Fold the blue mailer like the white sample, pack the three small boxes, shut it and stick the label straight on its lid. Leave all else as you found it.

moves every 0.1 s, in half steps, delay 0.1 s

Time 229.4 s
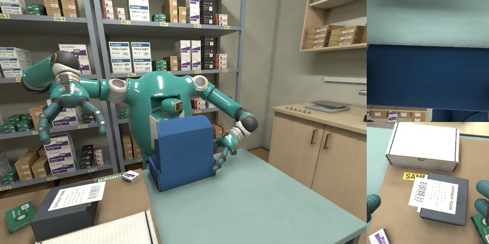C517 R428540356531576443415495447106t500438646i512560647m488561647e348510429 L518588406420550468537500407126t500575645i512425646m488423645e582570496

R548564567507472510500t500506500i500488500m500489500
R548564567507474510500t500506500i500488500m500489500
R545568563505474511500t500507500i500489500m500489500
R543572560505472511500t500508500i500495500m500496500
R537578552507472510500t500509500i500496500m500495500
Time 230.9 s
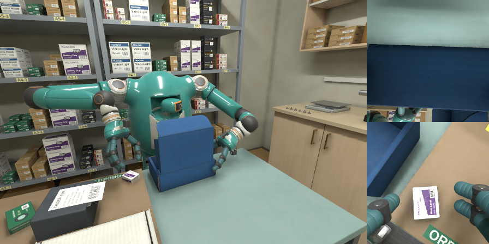C517 R447576384537586465446490417061t500459645i512537646m488538646e353524422 L518588406420550468537500407126t500575645i512425646m488423645e582570496

R500550500500504500500i500501500
R500546500500504500500
R500526500
R500510500
hold
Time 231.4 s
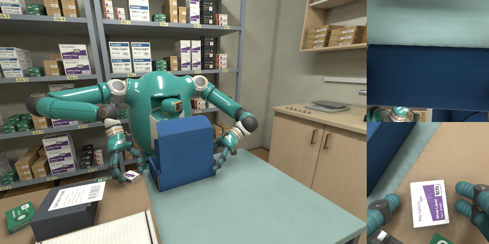C517 R448589385536586464443490419062t500460645i512539646m488539646e354531421 L518588406420550468537500407126t500575645i512425646m488423645e582570496

Rt500504500i500496500m500496500
Rt500512500i500488500m500488500
Rt500512500
Rt500512500i500488500m500488500
Rt500502500i500499500m500499500
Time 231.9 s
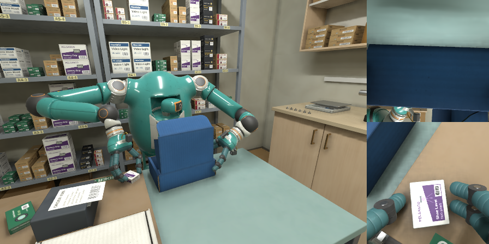C517 R448589385536586464443490419045t500468645i512530646m488531647e354531421 L518588406420550468537500407126t500575645i512425646m488423645e582570496

Rt500504499i500497499m500497499
Rt500505499i500497499m500496499
Rt500506499m500495499
Ri500497500
Ri500497500m500495499
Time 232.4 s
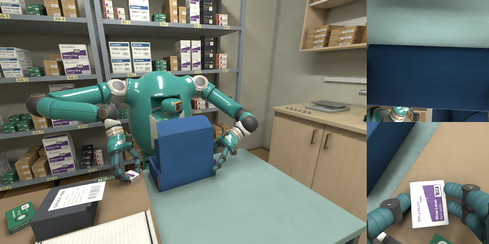C517 R448589385536586464443489419036t500473645i512525646m488527646e354531421 L518588406420550468537500407126t500575645i512425646m488423645e582570496

R500492500
R500456500
R500418500t500505499
R498400501
R498404501m500494499
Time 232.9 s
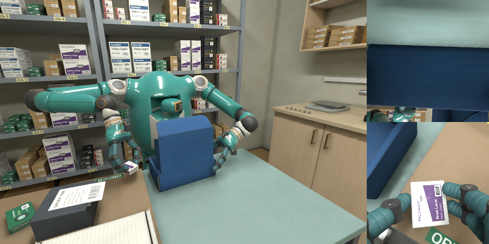C517 R448577384536586464443490419034t500474645i512524646m488527646e354526421 L518588406420550468537500407126t500575645i512425646m488423645e582570496

R500442500
R500480500
hold
hold
R537496528501518502500
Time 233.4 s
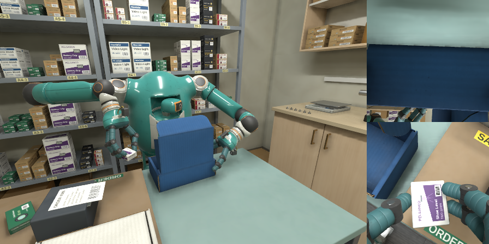C517 R447567385536586464443490419034t500474645i512523646m488527646e354520422 L518588406420550468537500407126t500575645i512425646m488423645e582570496

R573492554501538502500
R592498557500546500500
R598508548500546500500
R601516534500544500500e669522438
R600524519500544500500e658498460
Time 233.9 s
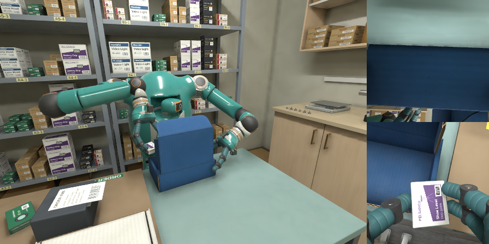C517 R468567396521586454419490443034t500474645i512523646m488527646e380528404 L518588406420550468537500407126t500575645i512425646m488423645e582570496

R586540493500536500500e622502481
R567558467500526500500e580524494
R542582462502514499500
R519592472
R504574485
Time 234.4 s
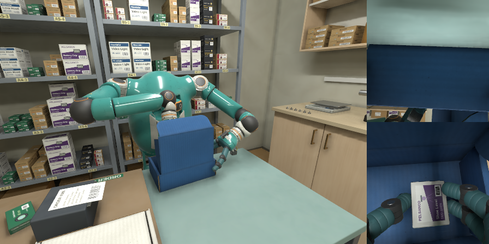C517 R486583392508586450407489465034t500474645i512523646m488527646e410533399 L518588406420550468537500407126t500575645i512425646m488423645e582570496

R501546494t500504499m500495499
R500522500t500501500m500498500
Rt500499500i500501500m500501500
Rt500498500i500503500m500502500
Rt500497500i500504501m500503500
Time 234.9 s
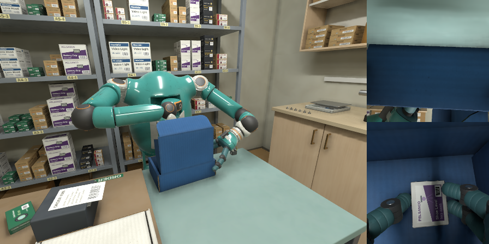C517 R486591391509586450407489465035t500473646i512523646m488528647e409539400 L518588406420550468537500407126t500575645i512425646m488423645e582570496

Rt500496500i500505501m500504500
Rt500495500i500508501
Ri500507500
Rt500497500i500504500
hold
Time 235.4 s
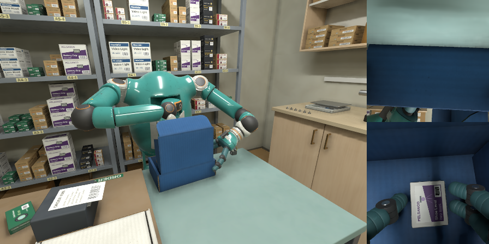C517 R486591391509586450407489464047t500468645i512532647m488532647e409539400 L518588406420550468537500407126t500575645i512425646m488423645e582570496

hold
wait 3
R497480507
R492458516
R483430524
R471416528e485438493
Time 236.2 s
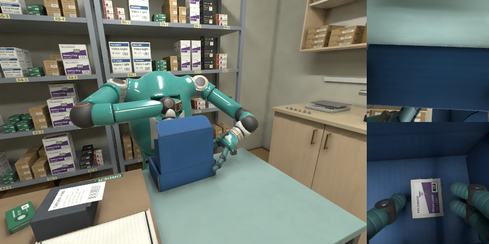C517 R485585393509586450407489464049t500467645i512532647m488532647e409537400 L518588406420550468537500407126t500575645i512425646m488423645e582570496

R447422516e453424497
R421440500t500496500i500504500m500504500
R405454484500500500500t500491500i500509500m500509500
R401466472
R409476455
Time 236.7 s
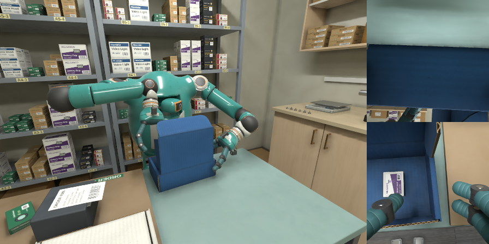C517 R466567393510586450407490464059t500461646i512537647m488537647e392522401 L518588406420550468537500407126t500575645i512425646m488423645e582570496

R417484439
R424490424500502500500 Lt500485505m500510503
R431496417500504500500
R432498416
R432496416498502501500
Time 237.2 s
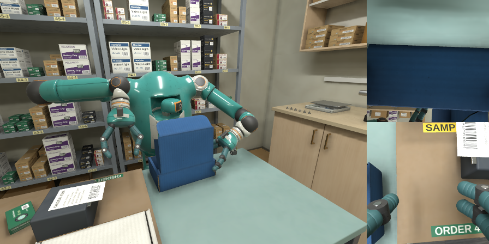C517 R444564375509586450407490466066t500458645i512541647m488541647e367517412 L518588406420550468537500407126t500575645i512425646m488423645e582570496

R432496416498504501500e464486528
R432498416500504500500e475486523
R434496415499504498500
R432498416
R432498416500504500500
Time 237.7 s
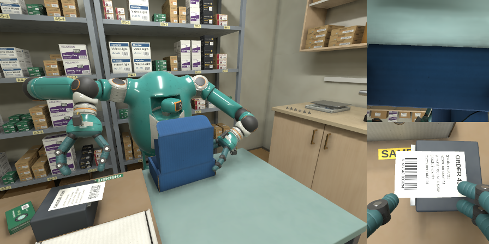C517 R426563351508586450406490469066t500458645i512541647m488541647e358514419 L518588406420550467537500407126t500575645i512425646m488424645e582570496

R432496416
R435496416500504500500
R432496416
R432498416497502500500
R432500416497504500500
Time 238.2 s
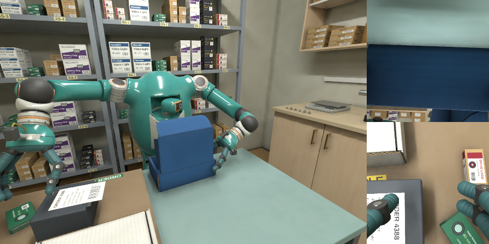C517 R407563328506587450405490471066t500458645i512541647m488541647e359516418 L518588406420550468537500407126t500575645i512425646m488424645e582570496

R432512419
R432526423498504501500
R433546430498504501500
R439556443500504500500
R462540468
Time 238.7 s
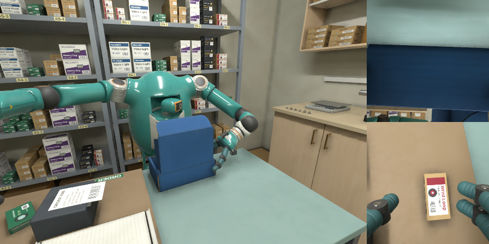C517 R388570308505586450404491474066t500458645i512541647m488541647e368522411 L518588406420550468537500407126t500575645i512425646m488424645e582570496

R487514489
hold
hold
R500522500
R502542499
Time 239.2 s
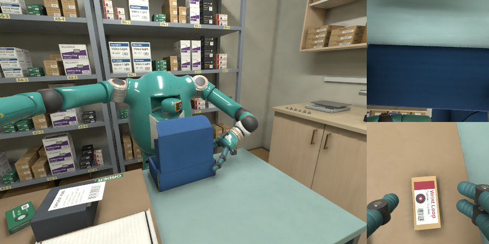C517 R385573305505586450404490475066t500458645i512541647m488541647e372525408 L518588406420550468537500407126t500575645i512425646m488423645e582570496

R502550499
R500548500500502500500
R500550500
R499546498
R500528500
